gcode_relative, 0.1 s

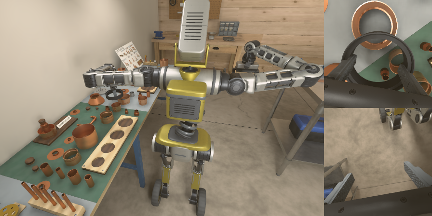R 262 -307 278, 0 0 -100, 0 100 0, 110. L 245 573 103, 0 0 -100, -80 -60 0, 91. Base. Camera -730 -48 720, 80 20 -57, 23 -97 -2

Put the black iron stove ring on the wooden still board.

T2 G91 G1 X21.0 Y-10.7 Z-1.7 A0.0 B0.0 C0.0 S95.0
